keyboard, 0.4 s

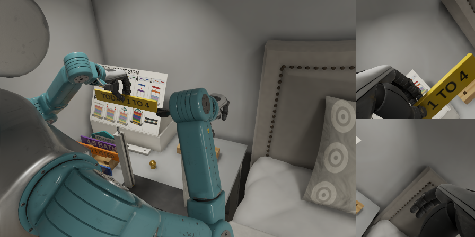R 82 431 611, 17 95 27, 49 -32 81, 49, tips 15 15 124, 24 78 125, 7 78 126. L -214 445 826, 10 97 23, -42 25 -87, 4, tips 15 -38 124, 24 -56 125, 7 -56 125. Base. Camera 1613, -3 55 83, 100 6 0

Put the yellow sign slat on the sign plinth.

L> d61 f34 s64 x4
